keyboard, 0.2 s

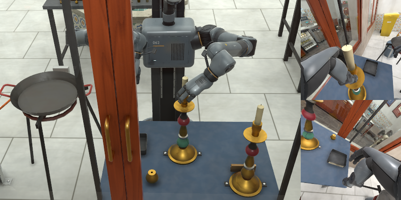R -106 1065 1480, 0 100 0, -34 0 -94, 60, tips 17 8 123, 27 85 125, 6 85 124, -13 40 67. L 121 959 1256, -32 88 34, 73 0 69, 40, tips 17 -18 124, 26 -75 125, 6 -75 125, -13 -41 66. Base. Camera 1314, -2 61 79, 100 3 0

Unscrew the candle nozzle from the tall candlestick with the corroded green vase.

L> s1 e14 x1
